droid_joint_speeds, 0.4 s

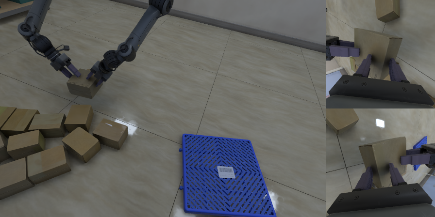R joints -15 25 -15 78 -66 -23 57, 185 -162 201, -15 61 -78, -18 76 62, 47. L joints -33 -8 -12 83 -29 -35 39, 158 -56 199, 15 -61 -78, -19 75 -63, 50. Torso joints 43. Base. Camera 721 588 835, -65 -24 -72, -44 89 9

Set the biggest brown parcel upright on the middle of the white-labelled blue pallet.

[0.01, 0.00, 0.00, -0.02, -0.01, 0.01, 0.00, 0.53, 0.00, 0.00, 0.00, 0.00, 0.00, 0.00, 0.00, 0.50, 0.000, -0.008, 0.204, -0.048]
